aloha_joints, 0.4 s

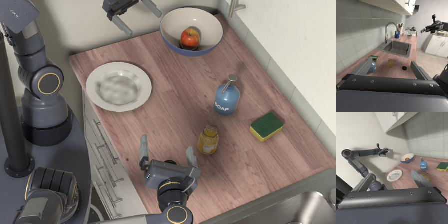R joints -72 -32 -72 98 31 83 115, 343 -240 359, 12 98 -13, 92 -16 -35, 110. L joints 22 -12 -11 115 60 78 69, 374 239 315, 55 -80 -23, -83 -56 -1, 110. Torso joints 523. Camera 98 -969 1445, 19 60 -78, 98 -20 9
[0.381, -0.217, -0.195, 2.000, 1.046, 1.364, 1.207, 1.00, -1.249, -0.561, -1.257, 1.714, 0.549, 1.450, 1.999, 1.00, 0.523]

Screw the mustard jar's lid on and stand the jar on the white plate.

[0.353, -0.180, -0.156, 2.073, 1.087, 1.246, 1.141, 0.86, -1.252, -0.395, -1.234, 1.696, 0.459, 1.434, 2.021, 0.73, 0.523]
